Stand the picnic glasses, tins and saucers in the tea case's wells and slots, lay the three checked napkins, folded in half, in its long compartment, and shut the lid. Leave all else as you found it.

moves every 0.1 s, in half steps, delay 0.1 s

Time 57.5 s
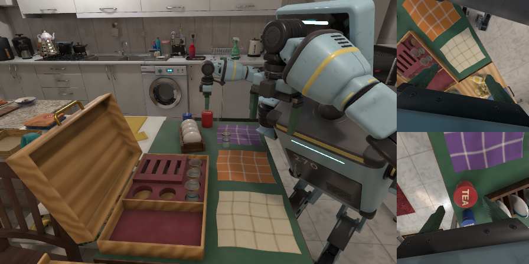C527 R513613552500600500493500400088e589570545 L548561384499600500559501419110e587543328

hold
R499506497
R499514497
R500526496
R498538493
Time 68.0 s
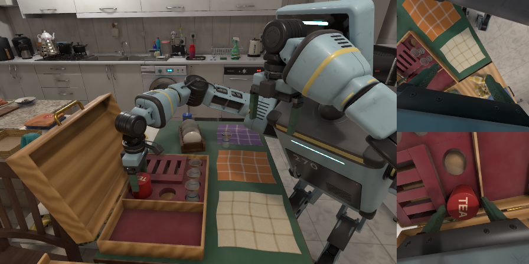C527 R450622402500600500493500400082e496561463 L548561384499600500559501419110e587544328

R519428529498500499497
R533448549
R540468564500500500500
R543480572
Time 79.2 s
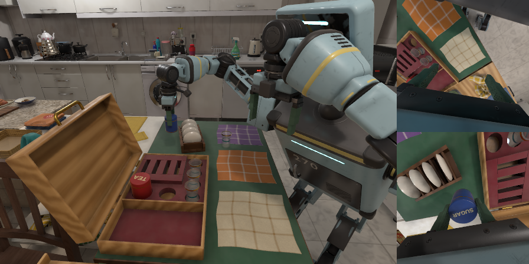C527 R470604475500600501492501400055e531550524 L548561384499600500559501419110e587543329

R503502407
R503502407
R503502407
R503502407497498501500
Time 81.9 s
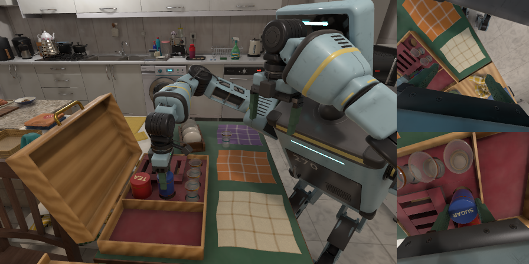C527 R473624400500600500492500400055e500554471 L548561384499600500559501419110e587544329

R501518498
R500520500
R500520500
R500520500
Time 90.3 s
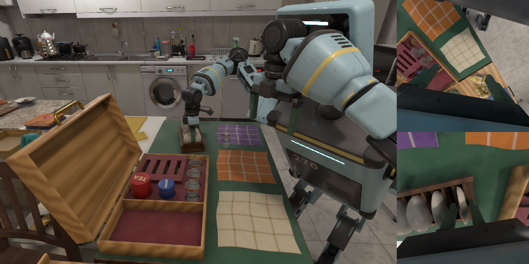C527 R494630486500600500515500401030e549545531 L548561384499600500559501419110e587544329

hold
R500500500500500500497
hold
R500500500500500500497
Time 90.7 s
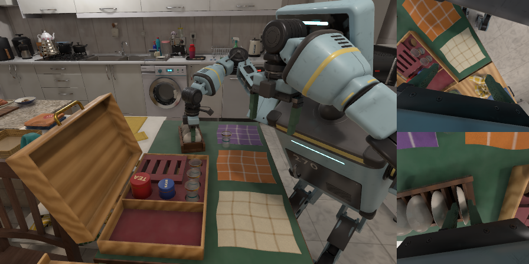C527 R494630486500600500515500401024e549545531 L548561384499600500559501419110e587544329

hold
R500500500500500500497
hold
R500500500500500500497
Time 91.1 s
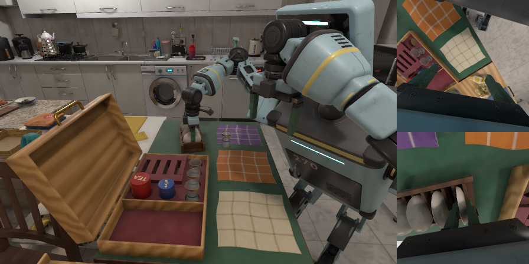C527 R494630486500600500515500401018e549545531 L548561384499600500559501419110e587544329

hold
R500500500500500500497
hold
R500500500500500500497
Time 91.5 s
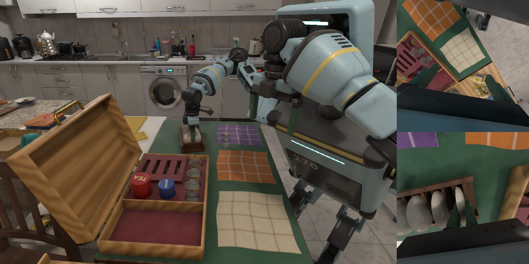C527 R494630486500600500515500401012e549545531 L548561384499600500559501419110e587544329

hold
hold
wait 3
R500490500
R500478500
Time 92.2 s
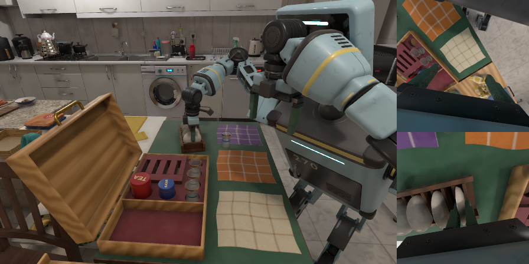C527 R494630486500600500515500401012e549545531 L548561384499600500559501419110e587544329

R500458500
R500438500500498500500
R502426501500488500500
R501424498500478500500
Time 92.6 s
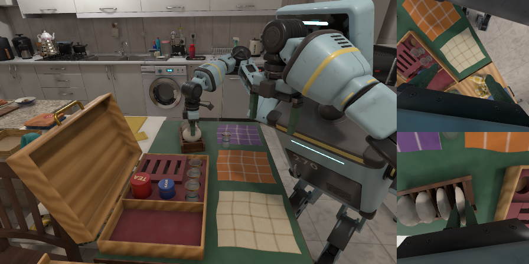C527 R494624486500600500515500401012e552543531 L548561384499600500559501419110e587544329

R493438491500470500500
R486454482500466500500
R473472464498464499500
R462484449501464498500
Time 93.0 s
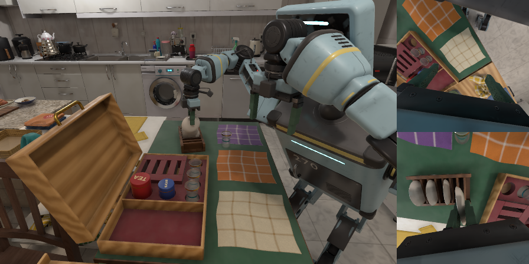C527 R493609485500600500532500405012e553543531 L548561384499600500559501419110e587544329

R454494442501464498500
R453500439500466500500
R454502442499466502500
R455500444499464502500
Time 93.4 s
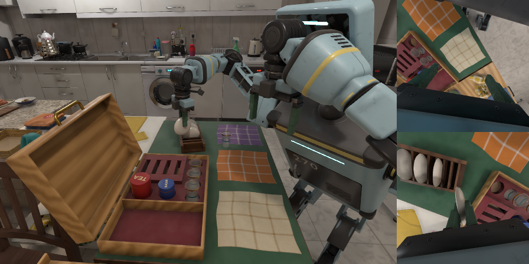C527 R483606472501600500559500419012e538547527 L548561384499600500559501419110e587544329

R452500445500464500500
R449502444500464500500
R447502443499464502500
R447500443499464502500
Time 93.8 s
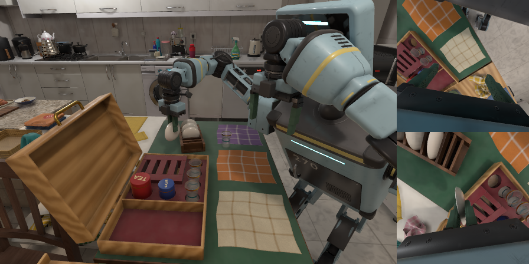C527 R474606462501600501576500436012e525547516 L548561384499600500559501419110e587543329

R445500443499464502500
R444502444499464502500
R443502446499464502500
R443502446499464502500
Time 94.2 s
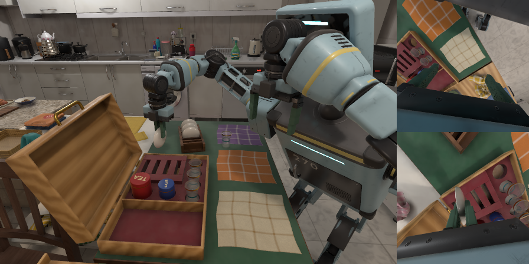C527 R461607448500600501592500462012e515544502 L548561384499600500559501419110e587543329

R447506450499464502500
R451512454500464500500
R465530467500476500500
R479544481499490502500
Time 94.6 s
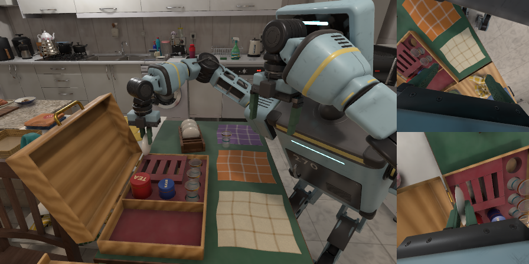C527 R450608438501600500599499488012e507546488 L548561384499600500559501419110e587543329

R490540492
R496526499
R500512500
hold
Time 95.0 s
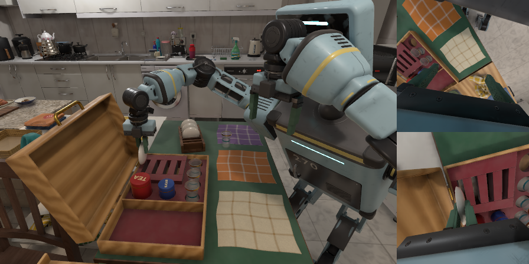C527 R447616435500600500600500492012e504549485 L548561384499600500559501419110e587544329

hold
hold
R499502502
R499506502
R499514502500498500500
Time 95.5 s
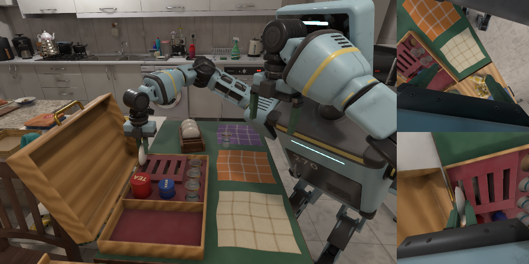C527 R447617435500600500600500492012e504549485 L548561384499600500559501419110e587544329

R500518500
R500522500
R500524500
R500526500
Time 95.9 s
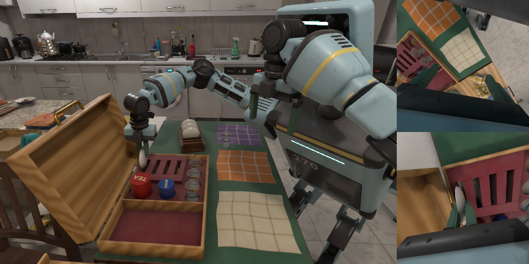C527 R447621435500600500600500493012e504550485 L548561384499600500559501419110e587544329

R500526500
R500526500
R498524499
R500524500
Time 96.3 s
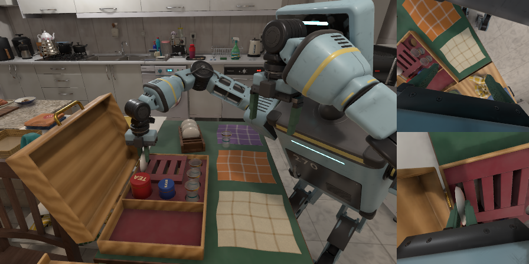C527 R447627435500600500600500493012e503552485 L548561384499600500559501419110e587544329

R500520500
R500514500
R500508500
hold
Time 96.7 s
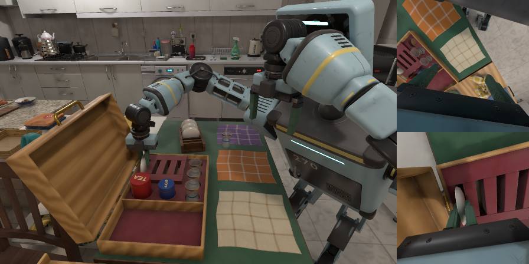C527 R447630435500600500600500493012e502554485 L548561384499600500559501419110e587544329

hold
R500506500500500500516
hold
hold
hold
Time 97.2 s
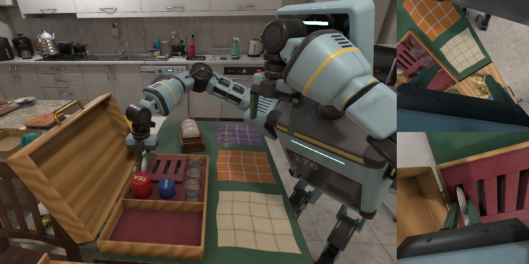C527 R447631435500600500600500493028e502554485 L548561384499600500559501419110e587544328

R500498500
R500490500e503490497
R500478500
R500458500
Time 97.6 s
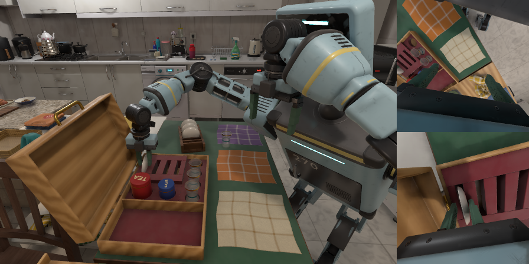C527 R447631435500600500600500493028e502554485 L548561384499600500559501419110e587543329

R502440501
R506424502
R513420505501502498503
R537434516501510498500
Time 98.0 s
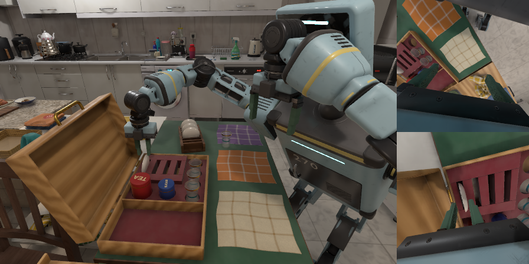C527 R447616436499600500600500493028e505549486 L548561384499600500559501419110e587543328

R558454528500518500505
R564474533500518500500
R559486529500516500500e534488551
R543494521501512498500
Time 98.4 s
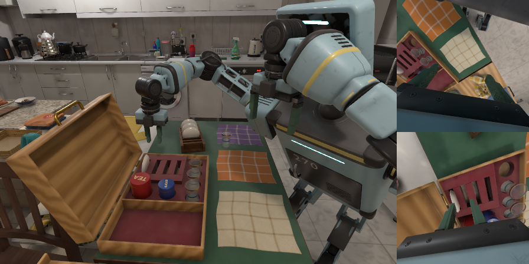C527 R459607441499600500598501482033e511544495 L548561384499600500559501419110e587543328

R527496513501508498500
hold
R504500501
hold
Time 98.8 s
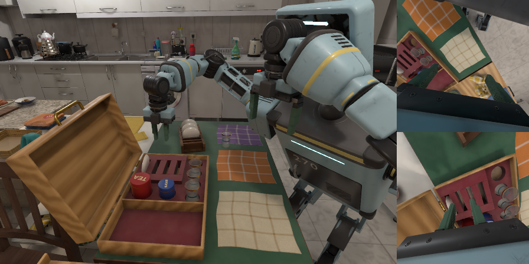C527 R464607444500600500597500477033e515543501 L548561384499600500559501419110e587544329

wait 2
R499500502500502500500
R500498506500504500500
R502496516501508503500e510492508
R503496525503512503500e517486511
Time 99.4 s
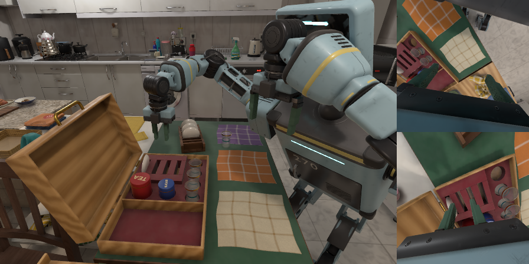C527 R464606444500600500597500475033e515543501 L548561384499600500559501419110e587544329

R504494534505516504500e521484512
R508494541505520504500e525484518
R509492549507526505500e530482522
R512492558507530505500e536480524
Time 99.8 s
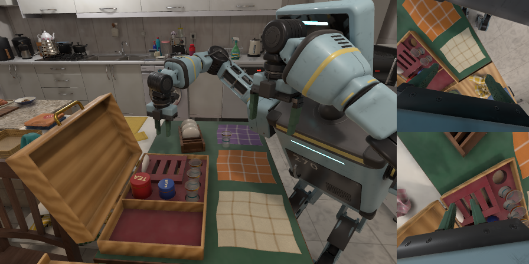C527 R465605452497600504592504462033e520540504 L548561384499600500559501419110e587544329

R514494563504534506500e541482528
R519496567502536505500e545484532
R523498573503538503500e547486533
R527500575503540503500e551490535
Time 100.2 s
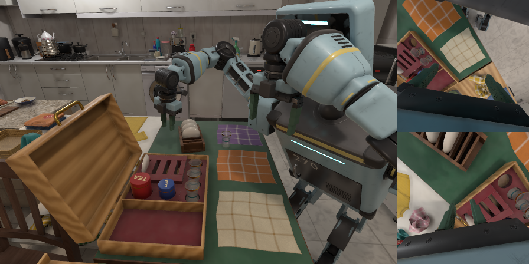C527 R468604464495600507581509442033e528537511 L548561384499600500559501419110e587544328

R530504572501540503500e551494535
R535510571499540502500
R536514567497540501500
R539516560496538500500
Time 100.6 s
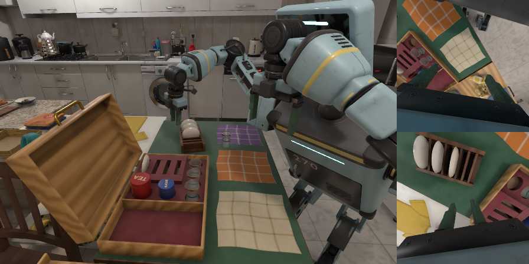C527 R476605482495599509557510419033e540535519 L548561384499600500559501419110e587544328

R541520554494538500500e548510536
R540522547494534498500e545516534
R537524538493530497500e538518530
R534522530493528497500e536516524
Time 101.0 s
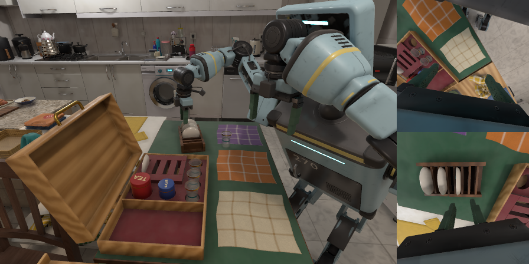C527 R485610493497600505533506406033e551537526 L548561384499600500559501419110e587544328

R529518524494524498500e529514520
R525516518495518496500e521512517
R518514513496512499500e517510513
R510510506498508499500e510508508
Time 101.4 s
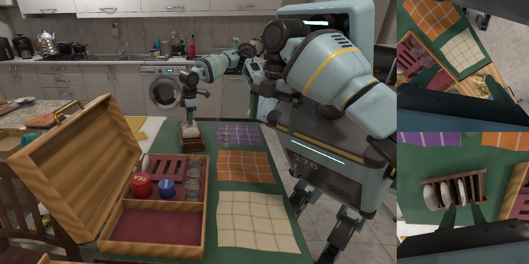C527 R491614498500600501518501402033e557541531 L548561384499600500559501419110e588543328

R506504502
hold
hold
hold
R500506500
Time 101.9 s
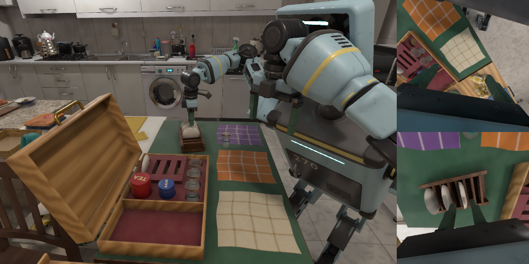C527 R492615498500600500515500401033e559542532 L548561384499600500559501419110e587543328

R498512499
R498522499
R499532502
R499540502
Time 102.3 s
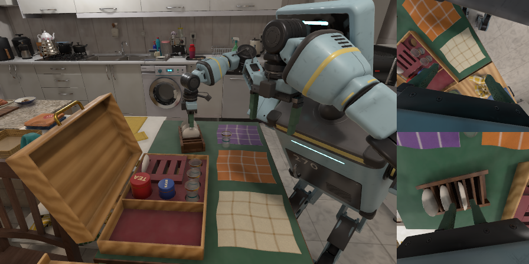C527 R492617498500600500515500401033e558542532 L548561384499600500559501419110e587543328

R500544500
R498544499
R500536500
R500526500
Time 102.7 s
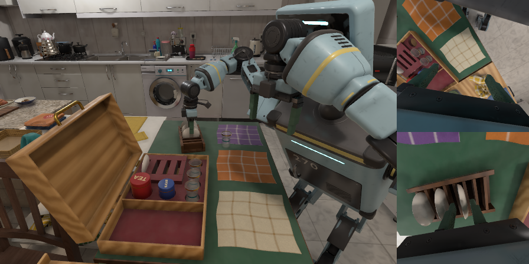C527 R492627498500600500515500401033e555545533 L548561384499600500559501419110e587543328

R500516500
R500506500
R500502500
hold
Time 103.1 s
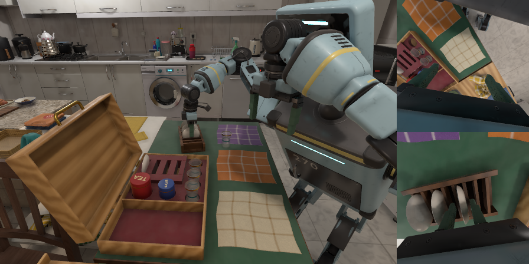C527 R492630498500600500515500401033e554545533 L548561384499600500559501419110e587543328

hold
R500500500500500500497
hold
R500500500500500500497
hold
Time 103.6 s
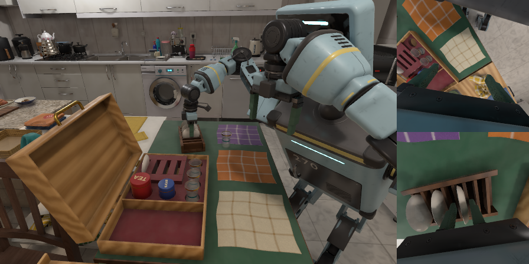C527 R492630498500600500515500401027e554545533 L548561384499600500559501419110e587543328

R500500500500500500497
hold
R500500500500500500497
hold
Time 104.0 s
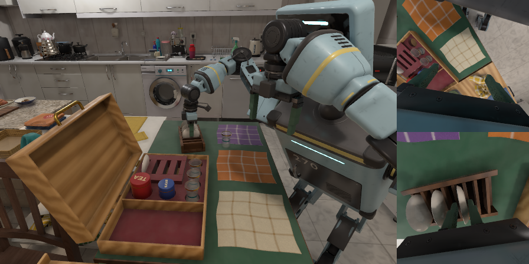C527 R492630498500600500515500401021e554545533 L548561384499600500559501419110e587543328

R500500500500500500497
hold
R500500500500500500497
hold
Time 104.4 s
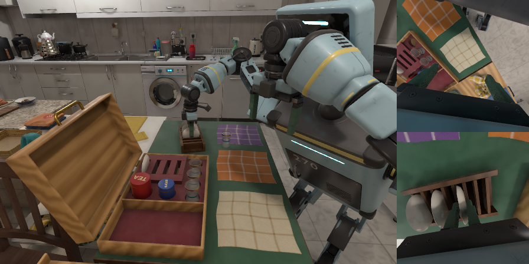C527 R492630498500600500515500401015e554545533 L548561384499600500559501419110e587543328

R500500500500500500497
hold
R500500500500500500497
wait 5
R500490500
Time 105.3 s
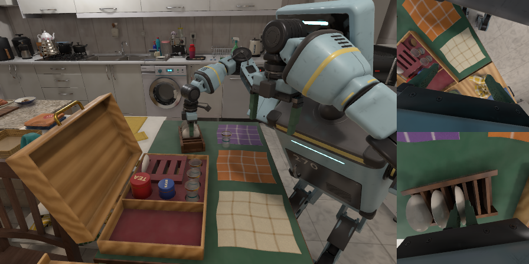C527 R492630498500600500515500401012e554545533 L548561384499600500559501419110e587543328

R500476500
R500456500
R501440498
R502426501500490500500
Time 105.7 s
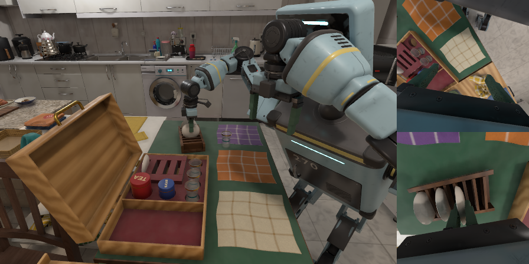C527 R492624498500600500515500401012e556544533 L548561384499600500559501419110e587543328

R501424498500478500500
R496436488500470500500
R488452476501466498500
R479472455501464498500
